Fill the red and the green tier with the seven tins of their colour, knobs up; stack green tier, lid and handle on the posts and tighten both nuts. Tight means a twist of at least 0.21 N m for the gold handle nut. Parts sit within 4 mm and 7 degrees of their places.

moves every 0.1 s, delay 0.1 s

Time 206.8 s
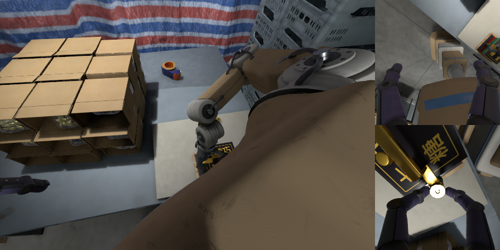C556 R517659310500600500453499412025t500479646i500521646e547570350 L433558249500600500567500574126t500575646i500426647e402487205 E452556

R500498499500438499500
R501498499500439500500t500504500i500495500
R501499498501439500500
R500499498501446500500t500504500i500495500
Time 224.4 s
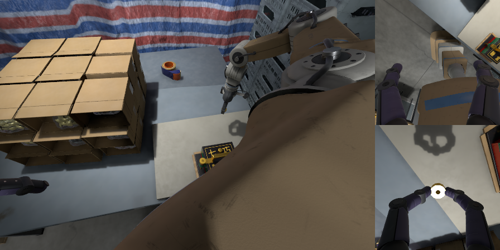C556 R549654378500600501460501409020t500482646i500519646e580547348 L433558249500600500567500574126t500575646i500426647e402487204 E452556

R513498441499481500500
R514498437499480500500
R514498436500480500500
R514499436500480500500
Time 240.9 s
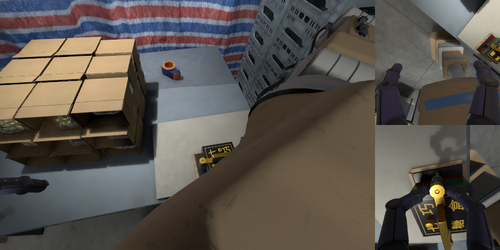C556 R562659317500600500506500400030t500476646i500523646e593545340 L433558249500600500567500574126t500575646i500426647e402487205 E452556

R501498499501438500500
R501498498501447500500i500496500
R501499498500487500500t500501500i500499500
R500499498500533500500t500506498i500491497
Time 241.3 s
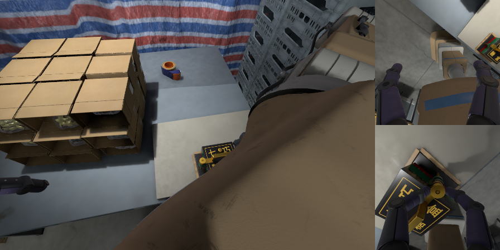C556 R562659317500600500580500439024t500480646i500520647e593545340 L433558249500600500567500574126t500575646i500426647e402487205 E452556

R500499499500557500500t500513495i500482493
R500499499500561500500t500518492i500475489
R500498499500562500500
R500498499500561500500t500517493
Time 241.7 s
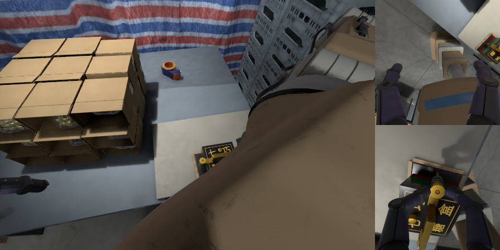C556 R562659317500600500527500404021t500481646i500519646e593545340 L433558249500600500567500574126t500575646i500426647e402487205 E452556

R500498498500562500500
R500498498500556500500t500513495i500482493
R500498498500536500500t500504498i500494498
R500498498500511500500t500499500i500501500
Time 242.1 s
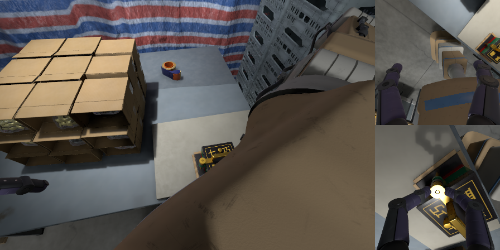C556 R562659317500600500444500417020t500481645i500518646e592545340 L433558249500600500567500574126t500575646i500426647e402487204 E452556

R500498498501478500500t500497500i500503500
R500498498501453500500i500503500
R500498499500441500500t500498500
R500498500500438500500
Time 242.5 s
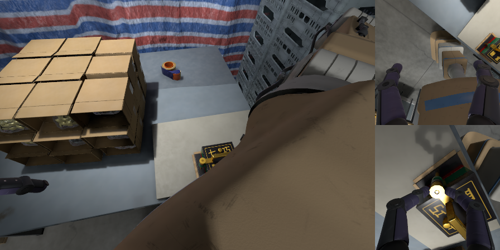C556 R562659317500600500462500407026t500478646i500521646e593545340 L433558249500600500567500574126t500575646i500426647e402487204 E452556

R500499499500438500500i500501500
R500499499500439500500t500504500i500496500
R500499499500438500500
R501498499501443500500t500504500
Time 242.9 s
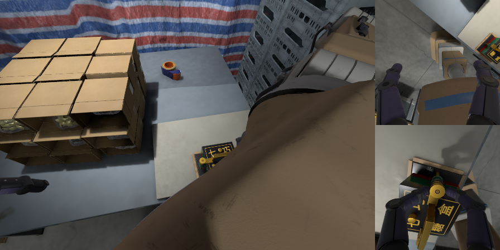C556 R562659317500600499549500413027t500478646i500522646e593545340 L433558249500600500567500574126t500575646i500426647e402487205 E452556

R501499499501464500500i500496499
R500499498500486500500t500508497i500487495
Rt500514494i500478491
Rt500516493i500476490
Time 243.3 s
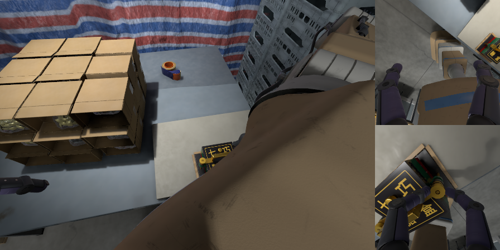C556 R562659317500600500587500451022t500481646i500519646e593545340 L433558249500600500567500574126t500575646i500426647e402487205 E452556

R500498498500504500500t500516494i500476490
R500498498501525500500t500516494
R500498498501547500500
R500498498500558500500
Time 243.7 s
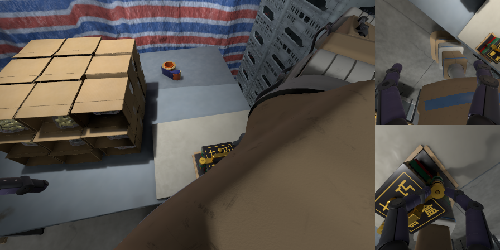C556 R562659317500600500579500439020t500482645i500518646e593545340 L433558249500600500567500574126t500575646i500426647e402487204 E452556

R500498498500562501500
R500498499500562501500
R500498499500560500500
R500498499500560500500
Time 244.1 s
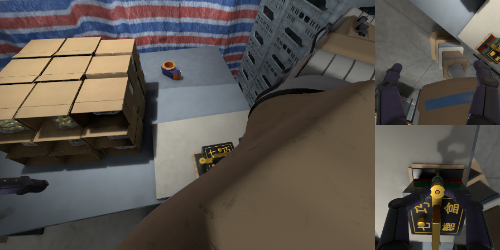C556 R562659317500600500504500400020t500481645i500518646e593545340 L433558249500600500567500574126t500575646i500426647e402487204 E452556

R500498499500558500500t500512495i500482493
R500498499500537500500t500504498i500494498
R500498499500511500500t500499500i500501500
R500498499500478500500t500497500i500503500
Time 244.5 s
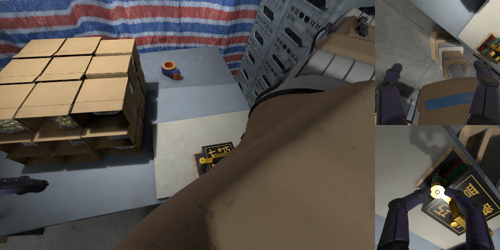C556 R562659317500600500435500424021t500481646i500518646e593545340 L433558249500600500567500574126t500575646i500426647e402487204 E452556

R500498499500453500500t500497500i500503500
R500498498500440500500
R500499498500438500500
R501499498500438500500t500499500
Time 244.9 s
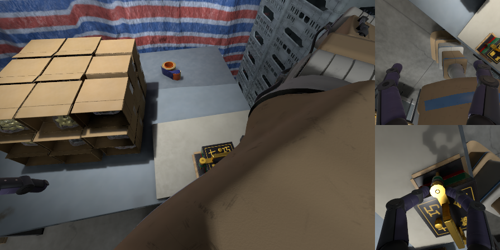C556 R562659317500600500484500401028t500478646i500522646e593545340 L433558249500600500567500574126t500575646i500426647e402487205 E452556

R501499498500439500500t500504500i500496500
R500498499501438500500
R500499499501447500500
R500499499500489500500i500497499
